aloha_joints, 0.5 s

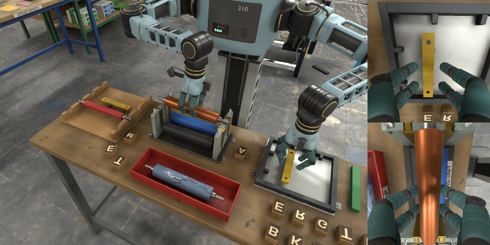R joints 89 14 -87 89 -92 96 73, 453 -1 957, 0 -6 -100, -100 -2 0, 28, tips 19 -21 130, 19 23 131, -19 23 131, -19 -22 131. L joints 68 71 -76 105 -99 85 125, 450 342 878, 0 0 -100, -2 100 0, 34, tips 19 25 131, 19 -25 131, -19 -25 131, -19 25 131. Torso joints 679. Base. Camera 1025 273 1469, -65 -35 -67, -46 89 -1
[1.182, 1.236, -1.321, 1.838, -1.728, 1.488, 2.185, 0.30, 0.019, 0.025, 0.131, 0.019, -0.025, 0.131, -0.019, -0.025, 0.131, -0.019, 0.025, 0.131, 1.550, 0.241, -1.514, 1.547, -1.611, 1.683, 1.280, 0.25, 0.019, -0.021, 0.130, 0.019, 0.023, 0.131, -0.019, 0.023, 0.131, -0.019, -0.022, 0.131, 0.679, 0.000, 0.000, 0.000]

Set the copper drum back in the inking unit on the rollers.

[1.182, 1.237, -1.321, 1.840, -1.728, 1.488, 2.186, 0.30, 0.018, 0.025, 0.131, 0.019, -0.025, 0.131, -0.019, -0.025, 0.131, -0.019, 0.024, 0.131, 1.537, 0.231, -1.521, 1.540, -1.621, 1.665, 1.283, 0.12, 0.019, 0.012, 0.112, 0.019, -0.028, 0.092, -0.019, -0.026, 0.094, -0.019, 0.026, 0.096, 0.679, 0.000, 0.000, 0.000]
